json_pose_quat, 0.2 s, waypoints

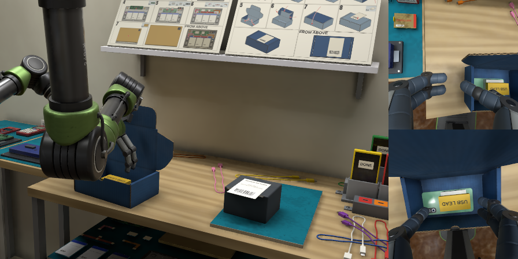R 451 25 917, 17 1 -98, 6 -100 0, 91, tips 0 -54 145, 12 54 147, -12 53 147. L 473 196 959, 43 -7 -90, 2 -100 9, 22, tips 0 20 130, 12 -19 130, -12 -19 131. Base. Camera -382 -788 1308, 81 53 -24, 56 -83 5
{"right": {"position": [0.451, 0.025, 0.917], "rotation": [0.004, -0.996, -0.030, -0.088], "gripper": 0.091, "thumb": [0.000, -0.054, 0.145], "index": [0.012, 0.054, 0.147], "middle": [-0.012, 0.053, 0.147]}, "left": {"position": [0.473, 0.196, 0.959], "rotation": [0.043, 0.975, 0.021, 0.217], "gripper": 0.022, "thumb": [0.000, 0.020, 0.130], "index": [0.012, -0.019, 0.130], "middle": [-0.012, -0.019, 0.131]}, "base": [0.000, 0.000, 0.000]}

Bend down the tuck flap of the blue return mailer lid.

{"right": {"position": [0.451, 0.025, 0.919], "rotation": [0.003, -0.996, -0.030, -0.086], "thumb": [0.000, -0.055, 0.145], "index": [0.012, 0.053, 0.147], "middle": [-0.012, 0.054, 0.147]}, "left": {"index": [0.012, -0.018, 0.130]}}
